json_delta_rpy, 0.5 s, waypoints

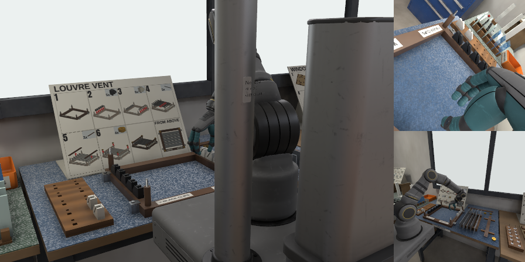R 444 -101 80, 1 -1 -100, 0 100 -1, 27, tips 13 19 104, 18 58 105, 4 59 105. Base. Camera -446 440 421, 83 -49 -26, -51 -86 -1

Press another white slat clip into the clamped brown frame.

{"arm": {"position": {"x": -36.3, "y": 200.8, "z": -0.2}, "rotation": {"roll": 0.2, "pitch": 0.2, "yaw": 0.0}, "thumb": {"thumb_x": -0.2, "thumb_y": 0.1, "thumb_z": 0.0}, "index": {"index_x": 0.0, "index_y": -0.5, "index_z": 0.0}, "middle": {"middle_x": 0.0, "middle_y": 0.1, "middle_z": 0.0}}, "base": {"forward": 0.1, "left": 0.2, "turn_left": 0.0}}
